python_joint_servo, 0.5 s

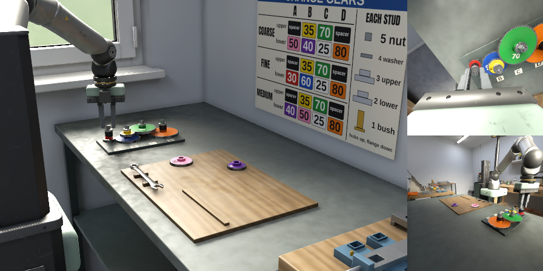R joints 17 51 -34 81 31 58 145, 526 -367 70, 0 1 -100, -38 -93 0, 21. Torso joints 511. Base. Camera -875 55 506, 84 -45 -32, -48 -88 -1
arm.servo_j([0.288, 0.884, -0.589, 1.413, 0.536, 1.012, 2.531])
arm.gripper.move(0.021)
torso.move(0.511)
base.move(0.000, 0.000, 0.000)

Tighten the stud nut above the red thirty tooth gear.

arm.servo_j([0.360, 0.853, -0.462, 1.411, 0.415, 0.981, 2.011])
